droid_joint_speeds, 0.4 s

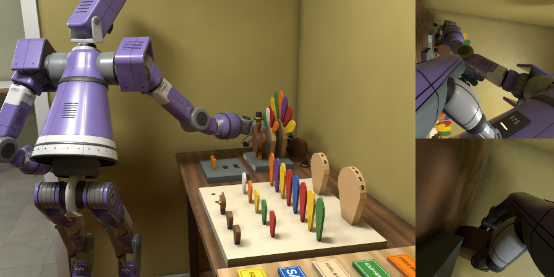R joints 50 33 30 44 -62 -46 10, 357 -780 49, -59 -73 -35, 77 -63 1, 35, tips 15 21 124, 24 70 125, 6 71 126, -10 40 66. L joints -12 18 -13 109 130 -92 7, 104 34 179, -57 -44 70, -57 82 4, 96, tips 15 12 123, 21 -106 124, 4 -106 125, -13 -107 122. Torso joints 421. Base. Camera -1471 -565 583, 96 8 -27, 8 -100 -3

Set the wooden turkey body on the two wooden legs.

[0.00, 0.00, 0.00, 0.00, 0.00, 0.00, 0.00, 0.81, 0.001, 0.013, -0.002, 0.000, -0.008, 0.000, 0.000, -0.008, -0.003, 0.000, -0.001, -0.003, 0.00, 0.00, 0.00, 0.00, 0.00, 0.00, 0.00, 0.00, 0.000, 0.000, 0.000, 0.000, 0.000, 0.000, 0.000, 0.000, 0.000, 0.000, 0.000, 0.000, 0.000, 0.000, 0.000, 0.000]
